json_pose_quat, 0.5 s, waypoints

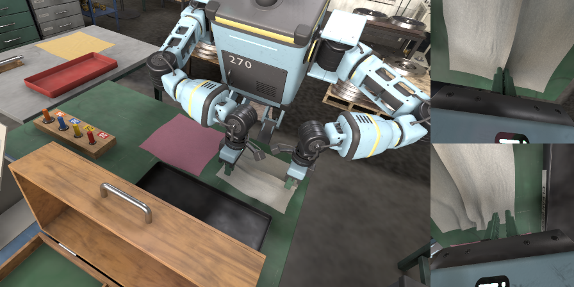R 449 98 29, -1 -1 -100, 100 -1 -1, 14. L 384 288 14, 1 -1 -100, -100 -1 -1, 2. Base. Camera 971 252 634, -68 -28 -68, -47 87 11
{"right": {"position": [0.449, 0.098, 0.029], "rotation": [0.001, -0.710, -0.704, 0.008], "gripper": 0.014}, "left": {"position": [0.384, 0.288, 0.014], "rotation": [0.001, 0.710, -0.704, 0.007], "gripper": 0.002}, "base": [0.000, 0.000, 0.000]}

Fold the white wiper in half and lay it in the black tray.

{"right": {"position": [0.450, 0.099, 0.011], "rotation": [0.000, -0.710, -0.704, 0.006]}, "left": {"position": [0.384, 0.288, 0.012], "rotation": [0.002, 0.710, -0.704, 0.007], "gripper": 0.003}}
